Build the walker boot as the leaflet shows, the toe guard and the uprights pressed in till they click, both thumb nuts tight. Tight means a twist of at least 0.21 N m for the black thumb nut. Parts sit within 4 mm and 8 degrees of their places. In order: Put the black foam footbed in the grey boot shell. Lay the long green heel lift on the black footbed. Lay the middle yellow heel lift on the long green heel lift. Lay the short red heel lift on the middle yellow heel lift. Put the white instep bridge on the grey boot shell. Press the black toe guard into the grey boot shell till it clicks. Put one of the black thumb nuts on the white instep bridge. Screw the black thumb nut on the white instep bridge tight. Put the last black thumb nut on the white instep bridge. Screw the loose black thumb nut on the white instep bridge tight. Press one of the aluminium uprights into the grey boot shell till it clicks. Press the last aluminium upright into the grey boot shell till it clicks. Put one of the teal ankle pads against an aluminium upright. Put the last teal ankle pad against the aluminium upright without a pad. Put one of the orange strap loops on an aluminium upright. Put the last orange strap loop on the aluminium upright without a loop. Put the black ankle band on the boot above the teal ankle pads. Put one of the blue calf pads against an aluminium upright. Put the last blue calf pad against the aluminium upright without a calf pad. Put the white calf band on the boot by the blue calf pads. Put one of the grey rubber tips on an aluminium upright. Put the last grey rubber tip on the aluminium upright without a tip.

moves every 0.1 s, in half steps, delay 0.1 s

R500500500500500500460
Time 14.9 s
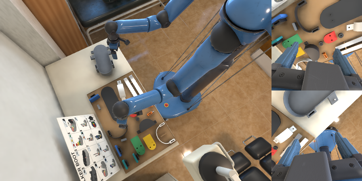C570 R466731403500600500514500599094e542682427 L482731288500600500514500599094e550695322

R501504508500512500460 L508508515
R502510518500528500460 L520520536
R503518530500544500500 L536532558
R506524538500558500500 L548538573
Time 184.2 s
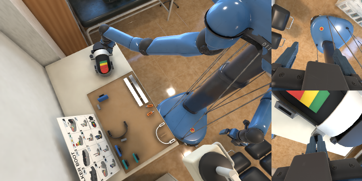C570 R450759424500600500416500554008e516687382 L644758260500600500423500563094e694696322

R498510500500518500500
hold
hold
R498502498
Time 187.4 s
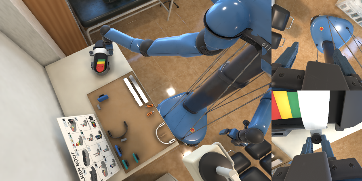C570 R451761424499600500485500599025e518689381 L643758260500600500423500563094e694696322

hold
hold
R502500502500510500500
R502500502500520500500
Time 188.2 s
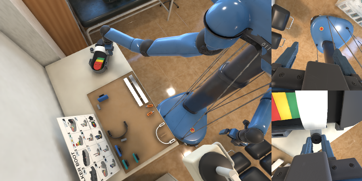C570 R451761424500600500507500600025e518689381 L643758260500600500423500563094e694696322

R502502502
R502504502500504500500
R502504502500512500500
R502506500500522500500
R502504500500528498500
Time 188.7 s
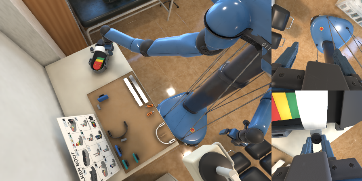C570 R451761424499600500511500599025e518689381 L643758260500600500423500563094e694696322

R504504502500528498500
hold
R504504502500506498500
hold
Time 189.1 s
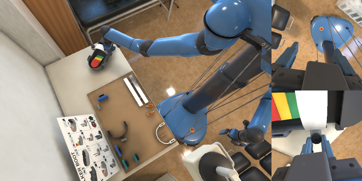C570 R451761423499600500527500596025e518689381 L643758260500600500423500563094e694696322

hold
R503502490500506500500
R501500476500512500500
R500500460500516500500
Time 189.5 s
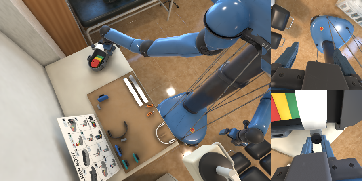C570 R451761423499600500529500596025e518689381 L643758260500600500423500563094e694696322

R501500450500520500500
R502500443500522500500
R502500441500520500500
R502500443498520500500
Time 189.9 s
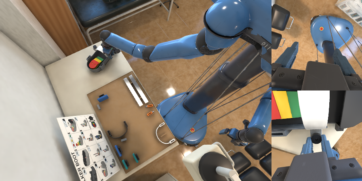C570 R451761413499600501544500590025e521695374 L643758260500600500423500563094e694696322

R502500445498520500500
R502500443498520500500
R504500443498520500500
R504500443498518500500
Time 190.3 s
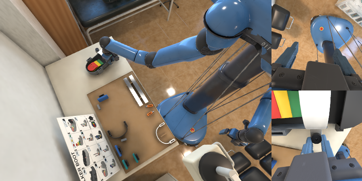C570 R452761401499600501558500581025e525700367 L643758260500600500423500563094e694696322

R502500443498516500500
R502500443498516500500
R502500447498514500500
R503500453498514500500
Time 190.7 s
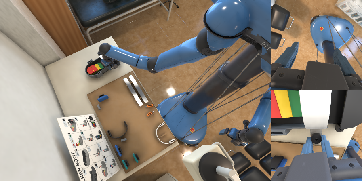C570 R452761389499600501570500572025e528704361 L643758260500600500423500563094e694696322

R502500462500514500500
R501500476500514500500
R501500488498512500500
R499500494498510500500
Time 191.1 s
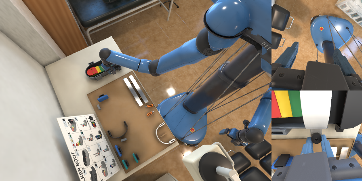C570 R453761381499600501578500563025e530705358 L643758260500600500423500563094e694696322

R500500498498508500500
hold
R500500500500504500500
hold
hold
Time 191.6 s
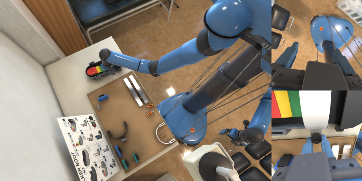C570 R453761380499600500580500560025e530705358 L643758260500600500423500563094e694696322

R500500502500502500514
R500500502500502500509
hold
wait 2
R500498500
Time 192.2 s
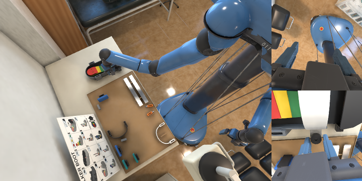C570 R453761380500600500581500559034e530705358 L643758260500600500423500563094e694696322

R500494498
R500488498
R502484498500496500500
R506480497500488500500
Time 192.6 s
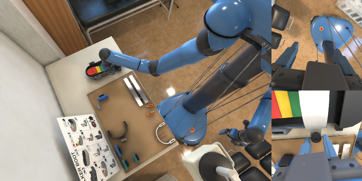C570 R453760380500600500581500559034e530705358 L643758260500600500423500563094e694696322

R513482495500474500504
R519490490500460498500
R525500487500446498500
R531508485500436500500
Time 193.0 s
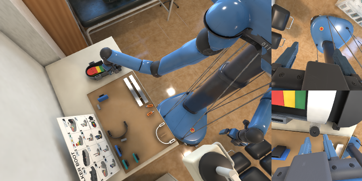C570 R456757379500600500564500577038e532707357 L643758260500600500423500563094e694696322

R535514484500432500500
R535514484500432500500
R535512484500432500500
R535514484500430500500
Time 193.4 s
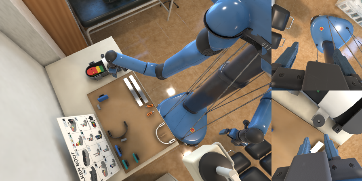C570 R464760375500600500517500599038e539710355 L643758260500600500423500563094e694696322

R535512484500430498500
R536510482500430498500
R537510484500430500500
R537510484500430500500
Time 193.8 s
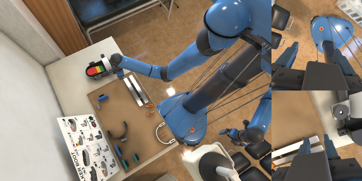C570 R471762371500600500464500593038e547713352 L643758260500600500423500563094e694696322

R537508484500430500500
R537508484500430500500
R537506486500430500500
R537504486500430500500
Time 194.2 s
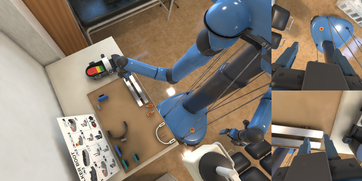C570 R479764368499600500421499561038e556716350 L643758260500600500423500563094e694696322

R539504486500432498500
R539504486500432498500
R539502486500430500500
R539502486500430500500
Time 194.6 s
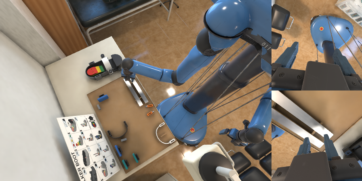C570 R488765365500600500401500513038e564717347 L643758260500600500423500563094e694696322

R537500486500432500500
R535500488500434500500
R529500491500446500500
R519500492500464500500
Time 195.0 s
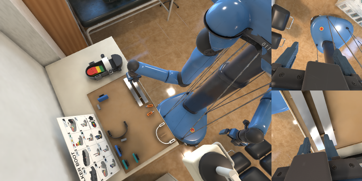C570 R496765362500600500407500463038e573717345 L643758260500600500423500563094e694696322

R512500495500480500500
R504498500500492500500
hold
R500500500
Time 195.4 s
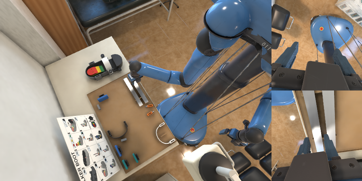C570 R498765361500600500413500450038e576717345 L643758260500600500423500563094e694696322

hold
hold
R500522500500500500496
R500544500
R500552500
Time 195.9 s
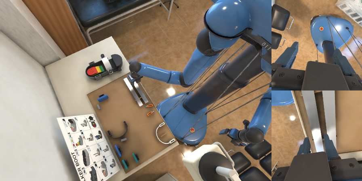C570 R498768361500600500413500451038e576717345 L643758260500600500423500563094e694696322

R500548500500500500506
R500532500
R500514500
R500504500
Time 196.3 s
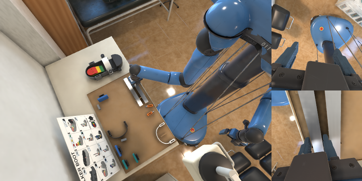C570 R498777361500600500413500450034e576717345 L643758260500600500423500563094e694696322

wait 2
R500498500500500500466
hold
R500500500
hold
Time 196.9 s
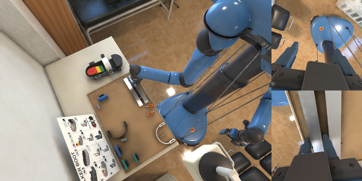C570 R498777361500600500413500451031e576717345 L643758260500600500423500563094e694696322

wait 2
R500498500
R500488500
R500472500
R500458500
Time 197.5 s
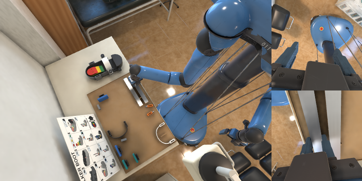C570 R498776361500600500413500451027e577717345 L643758260500600500423500563094e694696322

R500450500
R500456500
R500470500
R500484500
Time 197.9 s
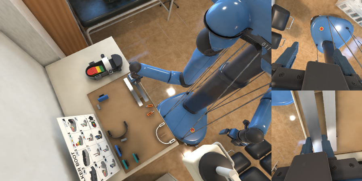C570 R498767361500600500413500450027e576717345 L643758260500600500423500563094e694696322

hold
hold
hold
R479492512506500503500
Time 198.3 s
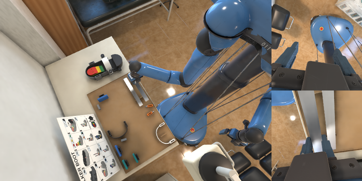C570 R498765361500600500413500451027e576717345 L643758260500600500423500563094e694696322

R456484525515502506500
R437476533521502508500
R427470536525500509500
R420462539528500513500
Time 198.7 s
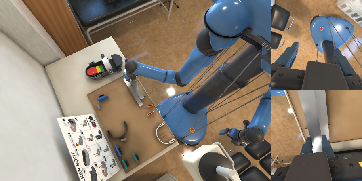C570 R488761367495599513413502451027e570717346 L643758260500600500423500563094e694696322

R417456537528502515500
R419450533528502515500
R421444531528502515500
R422440526528502515500
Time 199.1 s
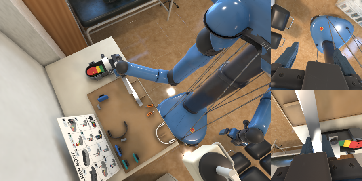C570 R469751375485593533412503453027e557716347 L643758260500600500423500563094e694696322

R424438522526500515500
R427434518526500515500
R431430515524502516500
R435430511524502516500
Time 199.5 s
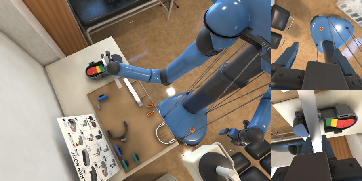C570 R453737379475582551411502454027e545713347 L643758260500600500423500563094e694696322

R443434508522500514500
R458448504515500510500
R474466503509500507500
R488484501
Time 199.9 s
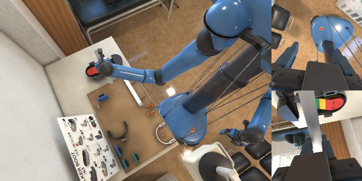C570 R442724381469572562411500455027e536709345 L643758260500600500423500563094e694696322

hold
hold
hold
hold
R492498517510506503500
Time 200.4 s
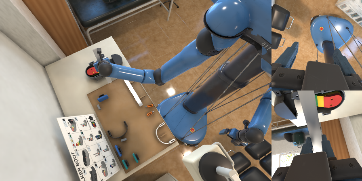C570 R441723381468571563411500455027e535709345 L643758260500600500423500563094e694696322

R482498536521514508500
R473496551528518513500
R468492558534518516500
R462488558538514518500
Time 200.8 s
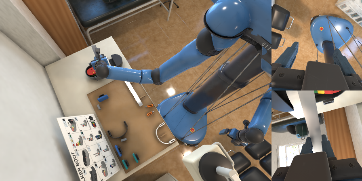C570 R436723390471557577406500465027e532707345 L643758260500600500423500563094e694696322

R455484553542508518500
R448482542544500517500
R443484530544492517500
R440488519540484514500
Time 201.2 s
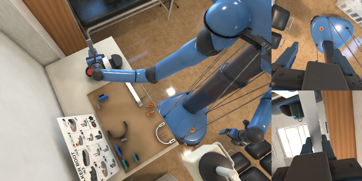C570 R425720401469525592405498468027e525703346 L643758260500600500423500563094e694696322

R441492508533480511500
R454496501525482507500
R470500497517486504500
R486500498
